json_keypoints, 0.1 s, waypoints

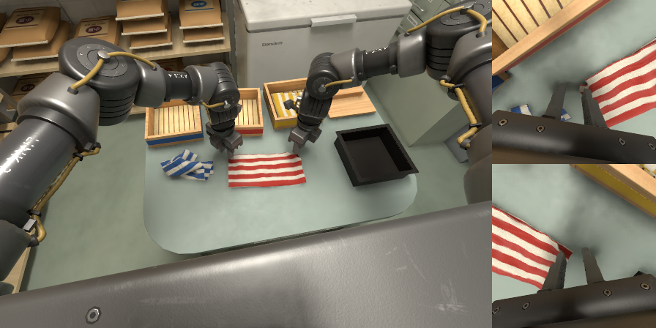R 505 -268 38, 0 0 -100, 64 -77 0, 28. L 531 -21 36, 0 1 -100, -79 -62 0, 28. Camera 116 -12 682, 48 -9 -87, -18 -98 0
{"right": {"points": [505.1, -267.6, 157.8, 490.3, -249.6, 37.6, 520.6, -286.4, 37.9]}, "left": {"points": [531.6, -22.2, 156.2, 512.4, -36.2, 36.1, 550.0, -6.8, 36.2]}}

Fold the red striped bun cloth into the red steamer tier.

{"right": {"points": [507.4, -269.5, 185.4, 492.0, -249.0, 65.5, 521.3, -290.3, 65.3]}, "left": {"points": [533.1, -13.3, 187.4, 513.1, -28.3, 67.3, 552.9, 3.2, 67.5]}}
